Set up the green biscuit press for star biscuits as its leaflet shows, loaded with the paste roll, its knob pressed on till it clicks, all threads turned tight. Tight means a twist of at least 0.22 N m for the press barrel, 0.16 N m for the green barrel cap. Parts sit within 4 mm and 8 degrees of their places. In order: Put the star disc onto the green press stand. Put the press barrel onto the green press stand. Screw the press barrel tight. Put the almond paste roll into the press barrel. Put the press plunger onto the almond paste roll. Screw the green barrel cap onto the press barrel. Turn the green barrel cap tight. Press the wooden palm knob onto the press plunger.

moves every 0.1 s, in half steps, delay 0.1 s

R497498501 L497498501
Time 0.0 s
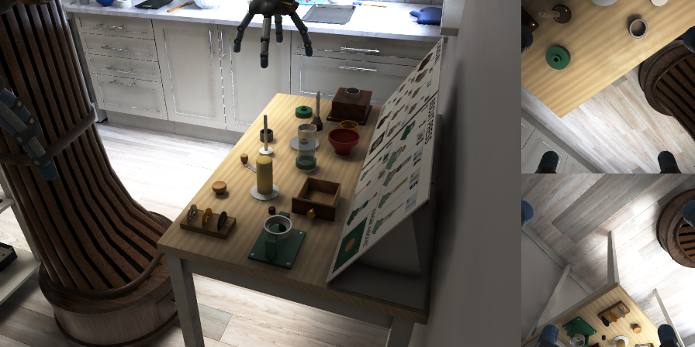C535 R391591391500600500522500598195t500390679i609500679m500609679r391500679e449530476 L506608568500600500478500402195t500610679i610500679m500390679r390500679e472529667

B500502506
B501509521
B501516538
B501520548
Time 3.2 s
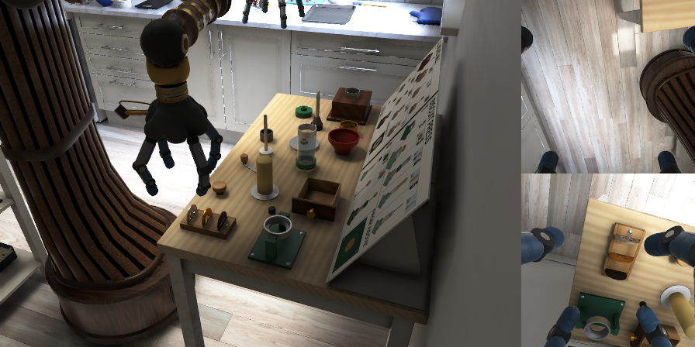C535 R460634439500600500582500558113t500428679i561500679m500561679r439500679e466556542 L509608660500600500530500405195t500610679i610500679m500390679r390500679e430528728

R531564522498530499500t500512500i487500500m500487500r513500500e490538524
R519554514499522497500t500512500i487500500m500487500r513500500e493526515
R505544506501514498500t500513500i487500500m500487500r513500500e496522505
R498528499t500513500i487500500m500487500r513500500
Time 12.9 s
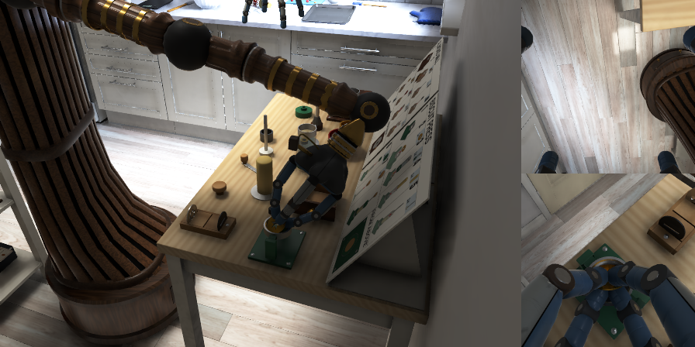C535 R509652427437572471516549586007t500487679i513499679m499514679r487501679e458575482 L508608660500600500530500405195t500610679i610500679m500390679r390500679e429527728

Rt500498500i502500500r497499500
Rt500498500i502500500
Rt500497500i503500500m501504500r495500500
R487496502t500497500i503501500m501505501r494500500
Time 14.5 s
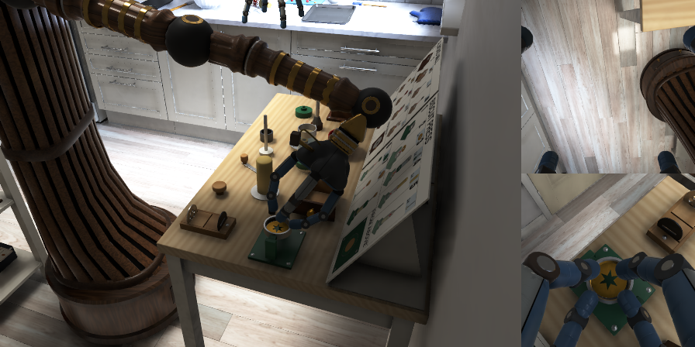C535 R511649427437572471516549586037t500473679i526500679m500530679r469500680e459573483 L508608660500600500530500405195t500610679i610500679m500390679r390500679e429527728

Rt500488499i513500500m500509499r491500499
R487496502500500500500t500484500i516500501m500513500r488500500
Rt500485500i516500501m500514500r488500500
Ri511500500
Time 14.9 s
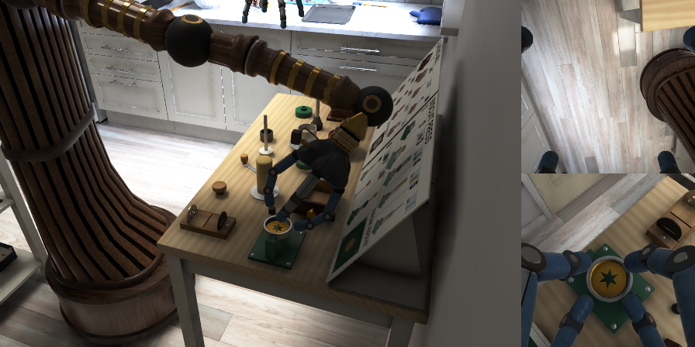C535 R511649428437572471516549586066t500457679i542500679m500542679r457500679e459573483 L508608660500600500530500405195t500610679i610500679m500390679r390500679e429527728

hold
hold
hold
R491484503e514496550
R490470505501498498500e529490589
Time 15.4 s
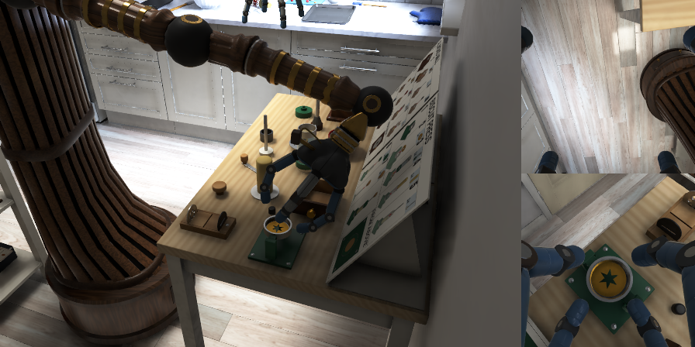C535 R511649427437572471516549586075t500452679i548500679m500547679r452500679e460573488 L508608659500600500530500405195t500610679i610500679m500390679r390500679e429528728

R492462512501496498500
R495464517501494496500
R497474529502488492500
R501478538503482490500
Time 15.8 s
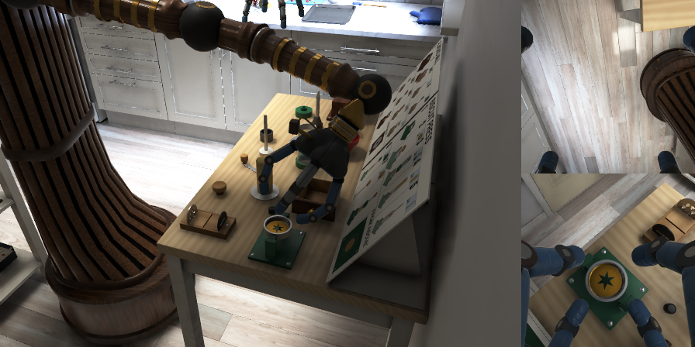C535 R510642430440574470515547587076t500452679i548500679m500548679r452500679e465569510 L508608660500600500530500405195t500610679i610500679m500390679r390500679e429527728

R505480545503480490500
R508480555506478487500
R511480566511472487500
R509478572511470485500
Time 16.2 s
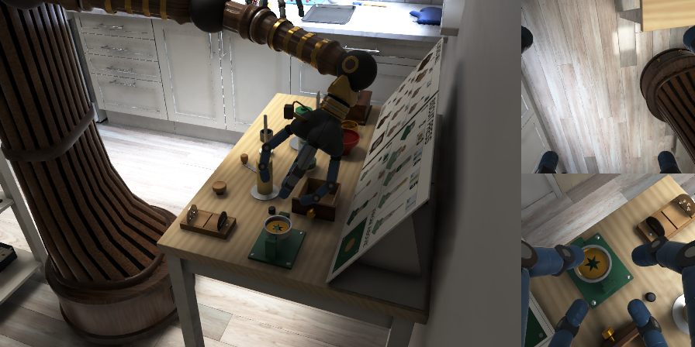C535 R513639441453581465505542591076t500452679i548500679m500548679r452500679e466565535 L508608660500600500530500405195t500610679i610500679m500390679r390500679e429527728

R509480572511470485500
R509482570512472487500
R512484569514472490500
R513484567516472488500
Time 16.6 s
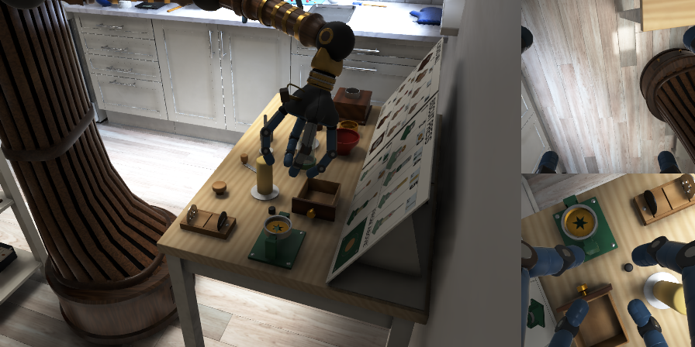C535 R516634459472589465485532594076t500452679i548500679m500548679r452500679e462558556 L508608660500600500530500405195t500610679i610500679m500390679r390500679e429527728

R510486568516472488500
R510486568516472490500
R511484571518470491500
R512486569518470491500
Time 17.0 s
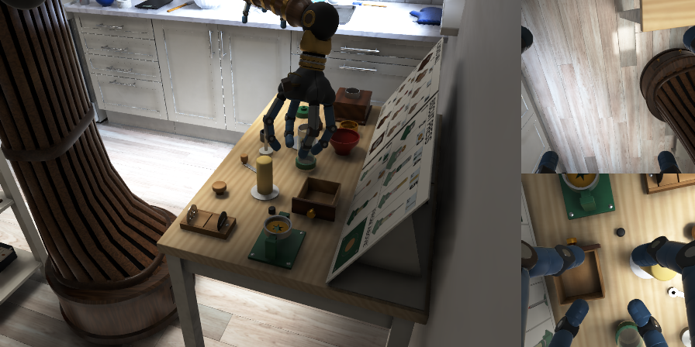C535 R520632473485594471469524592076t500452679i548500679m500548679r452500679e457548568 L508608660500600500530500405195t500610679i610500679m500390679r390500679e429527728

R511488566519472493500
R513488567518472495500
R513488567518472495500
R512492569520472496500
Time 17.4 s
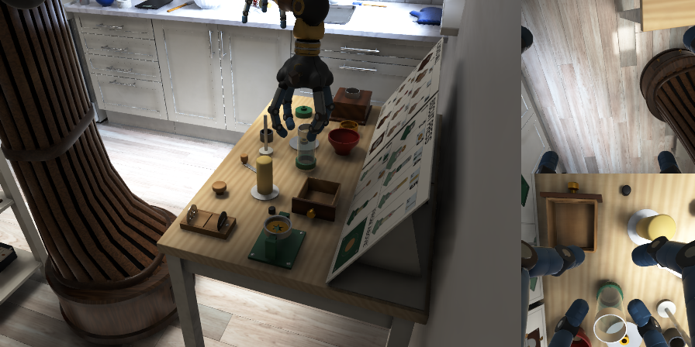C535 R523630489496598482450514585076t500452679i548500679m500548679r452500679e454539575 L508608660500600500530500405195t500610679i610500679m500390679r390500679e429527728

R513494567520472496500
R512500561520474498500
R508508549517478499500
R503520524513484500500
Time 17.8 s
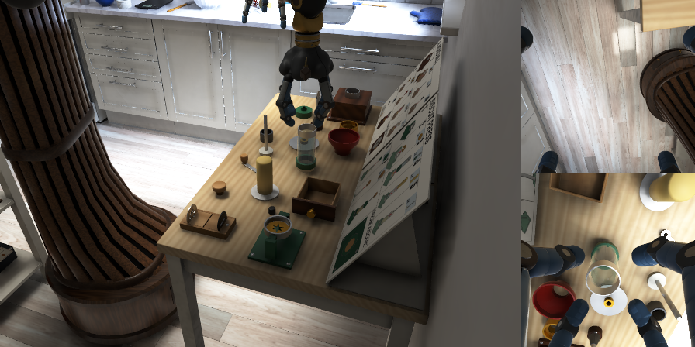C535 R527629503500600495433504575076t500452679i548500679m500548679r452500679e452533576 L508608660500600500530500405195t500610679i610500679m500390679r390500679e429527728

R500526506506492500500
R499518497504498499500
R497504497
hold
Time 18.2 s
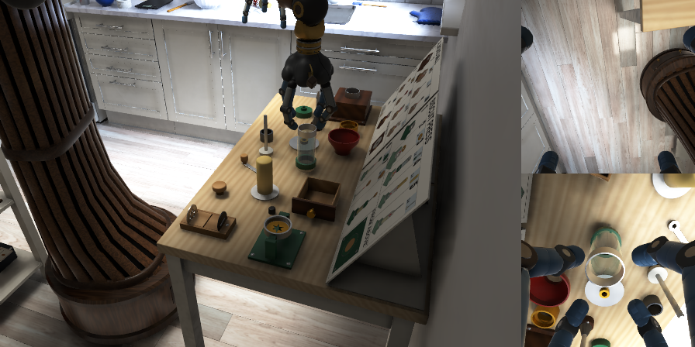C535 R527634506500600500429500571076t500452679i548500679m500548679r452500679e453534574 L508608660500600500530500405195t500610679i610500679m500390679r390500679e429527728

hold
hold
hold
hold
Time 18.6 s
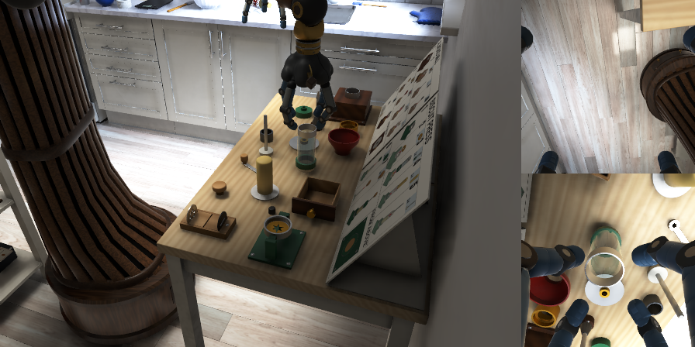C535 R527634506500600500429500571076t500452679i548500679m500548679r452500679e453534574 L508608660500600500530500405195t500610679i610500679m500390679r390500679e429527728

R497498497
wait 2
R497502497
R502512494
R504526493
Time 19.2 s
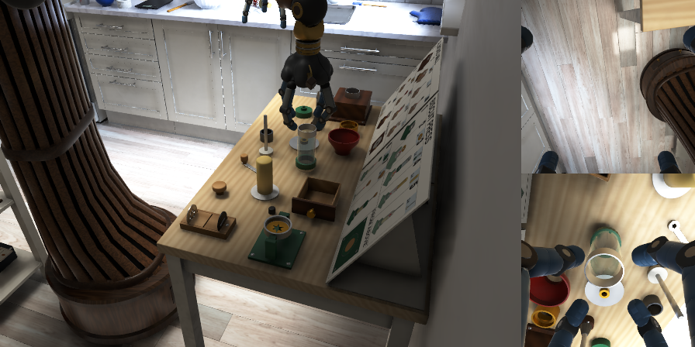C535 R527635505500600500429500571076t500452679i548500679m500548679r452500679e454535574 L508608660500600500530500405195t500610679i610500679m500390679r390500679e429527728

R504536495
R501538496
R496536499
R496528499
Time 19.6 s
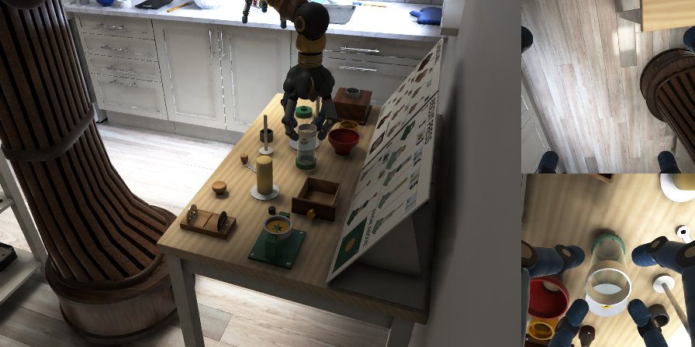C535 R528643505500600500430500571076t500452679i548500679m500548679r452500679e455540572 L508608660500600500530500405195t500610679i610500679m500390679r390500679e429527728

R498514499
hold
hold
hold
R497502497t500505500i495500500m500494500r506500500
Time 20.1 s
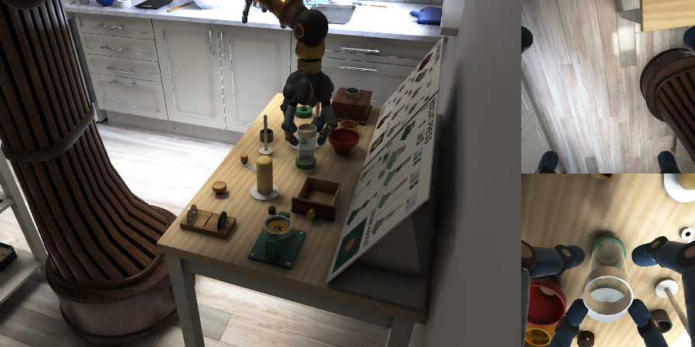C535 R528645505500600500430500571076t500452679i548500679m500548679r452500679e455541572 L508608660500600500530500405195t500610679i610500679m500390679r390500679e429527728

R497504497t500511500i489500500m500489500r512500500
Rt500512500i488500500m500488500r513500500
Rt500512500i488500500m500488500r513500500
R498498499t500510500i488500500m500489500r506500500
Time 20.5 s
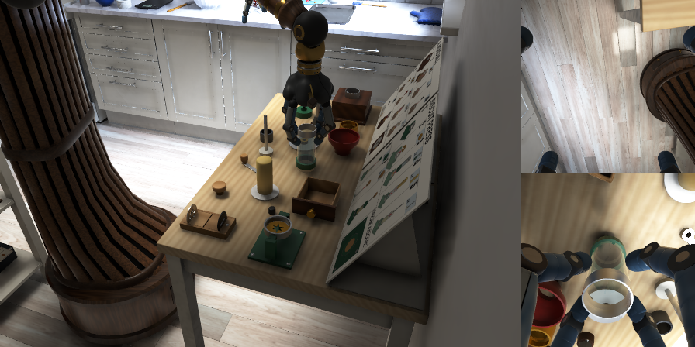C535 R528646505500600500430500571051t500465679i536500679m500536679r465500679e455541572 L508608660500600500530500405195t500610679i610500679m500390679r390500679e429527728

Rt500505500i495500500m500494500
Rt500505497i493500497m500491496r510499496
R497496497500498500500t500516491i478500488m500476487r526499487
R497478497500496500500t500525486i467500480m500465479r537500479
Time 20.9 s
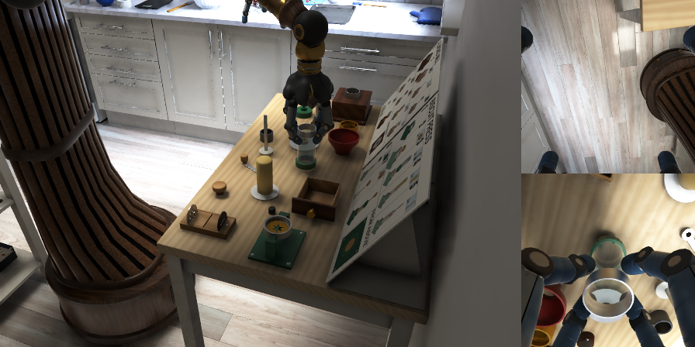C535 R528645505500600500429500571045t500468679i532500679m499533679r467500679e455541572 L508608660500600500530500405195t500610679i610500679m500390679r390500679e429527728

R497456491500492500500t500526486i465500479m501464478r537500478
R491442470500482500500t500528484i463500476m501461475r541500474
R483440447500472500500t500529484i462500476m501460475
R478448430500468500500t500529483m501460474r542501473
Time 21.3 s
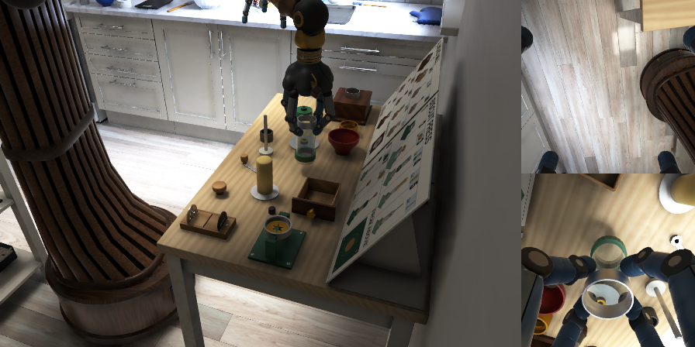C535 R526633497501600500418501558044t500469678i531500678m499532678r468500679e455534570 L508608660500600500530500405195t500610679i610500679m500390679r390500679e429527728

R477458419500466500500i462499476
R476466417500466500500
R476468415500466500500
R474472414500466500500
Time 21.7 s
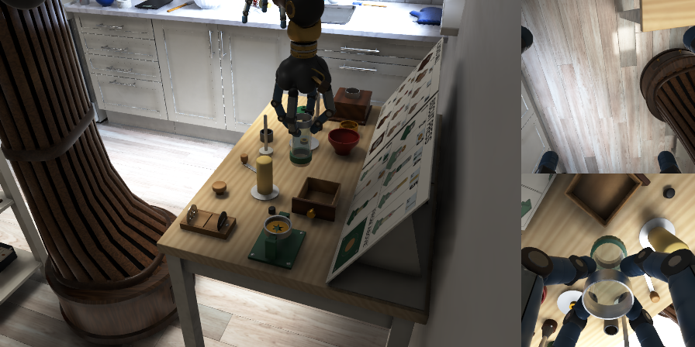C535 R522627481501600500407501538044t500469678i531500678m499532678r468500679e459528561 L508608660500600500530500405195t500610679i610500679m500390679r390500679e429527728

R474474416500466500500e519484441
R474476416500468500500e517484438
R474476414499468502500e516488436
R475478413497466501500
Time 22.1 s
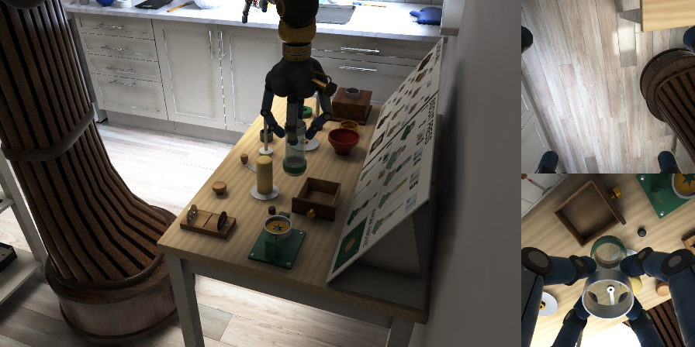C535 R516622463500600500401500513044t500469678i531500678m499532678r468500679e462524548 L508608660500600500530500405195t500610679i610500679m500390679r390500679e429527728

R475480413498466499500
R475484413500466500500
R475486413500466500500
R473490412501466498500
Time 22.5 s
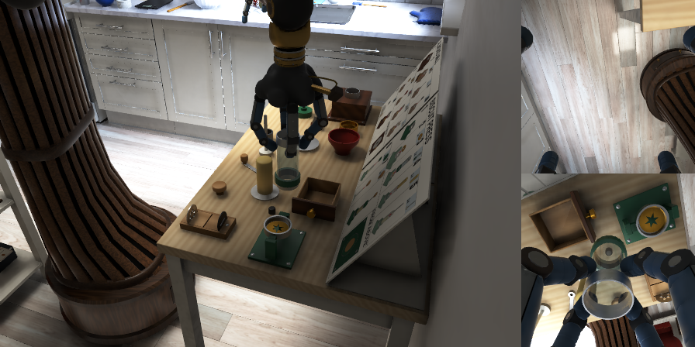C535 R511618444500600500401500486044t500469678i531500678m499532678r468500679e464521533 L508608660500600500530500405195t500610679i610500679m500390679r390500679e429528728

R474496414501466498500
R478512424498470499500
R482526438498474499500
R488532465500480500500
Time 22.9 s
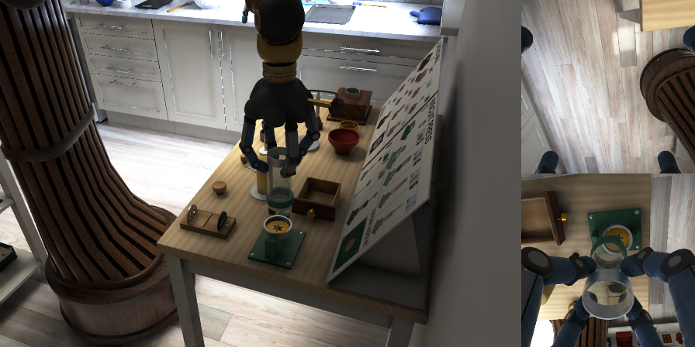C535 R507621428500600500407500463044t500469678i531500678m499532678r468500679e465523520 L508608660500600500530500405195t500610679i610500679m500390679r390500679e429528728

R493530487500488500500
R498518499
hold
R496496501499500497500
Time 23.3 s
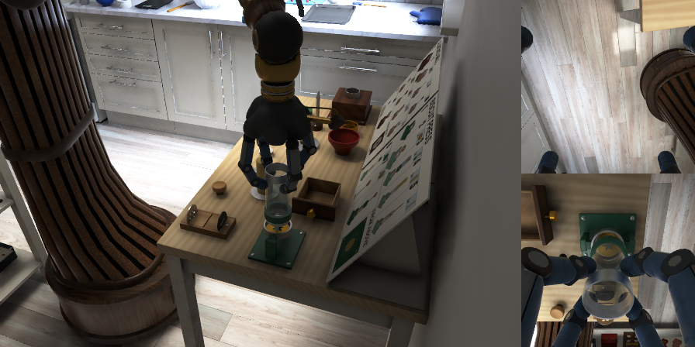C535 R507625426500600500409500458044t500469678i531500678m499532678r468500679e466525517 L508608660500600500530500405195t500610679i610500679m500390679r390500679e429528728

hold
R498498499
hold
hold
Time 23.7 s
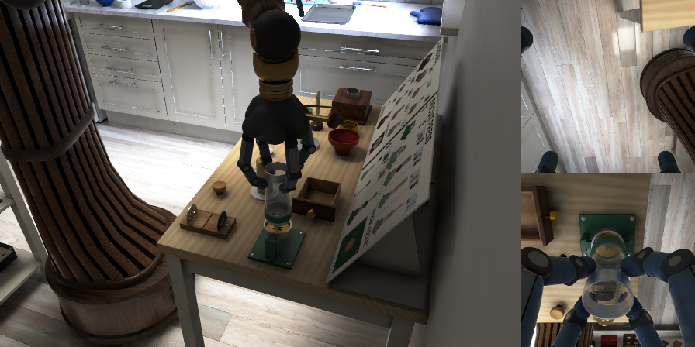C535 R506625426501600500409501458044t500469678i531500678m499532678r468500679e466525518 L508608660500600500530500405195t500610679i610500679m500390679r390500679e429528728

hold
R497498501
Ri462498476r542501473
R498498499
hold
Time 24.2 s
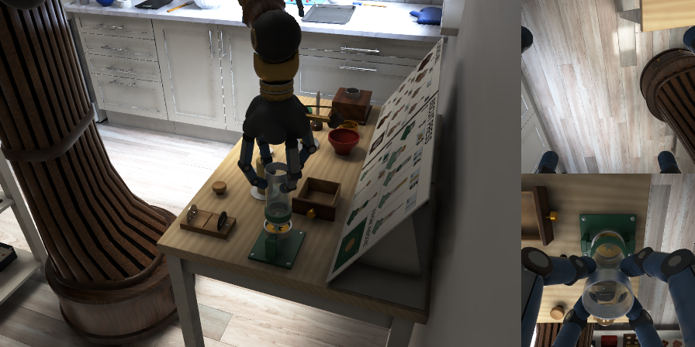C535 R507625426501600500409501458044t500469678i531500678m500532678r468500679e466525518 L508608660500600500530500405195t500610679i610500679m500390679r390500679e429528728

hold
R498508499503500503500
R498514499
R497518497
R497516497502500501500
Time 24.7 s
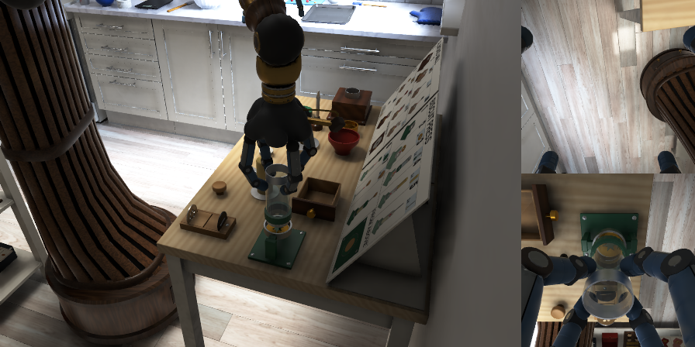C535 R507627426499600501409500458044t500469678i531500678m500532678r468500679e466527517 L508608660500600500530500405195t500610679i610500679m500390679r390500679e429528728

R496514499
R498512499
R498508499
hold
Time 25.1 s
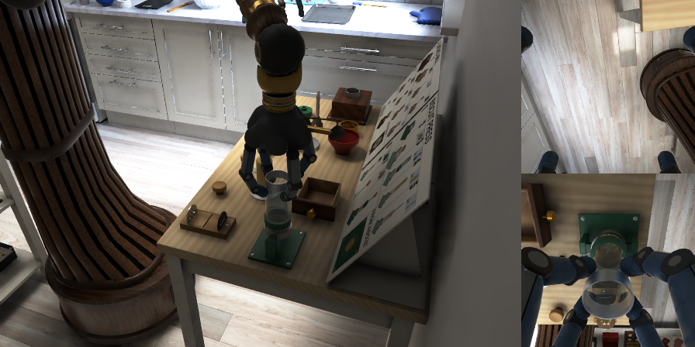C535 R507631426499600502409500458043t500469678i531500678m500532678r468501679e466528516 L508608660500600500530500405195t500610679i610500679m500390679r390500679e429528728

hold
hold
R498502499499516497500
R498502499497534497500e503520516
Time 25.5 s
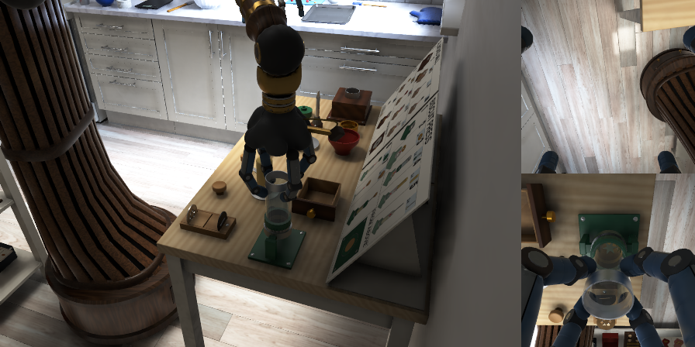C535 R507631426500600501407500462043t500469678i531500678m500532678r468501679e466528516 L508608660500600500530500405195t500610679i610500679m500390679r390500679e429528728

R498502499496562499500e509556524
R498502499498584499500e509562518
R498502499500594500500
R496502499501596498500t499528484m499459474
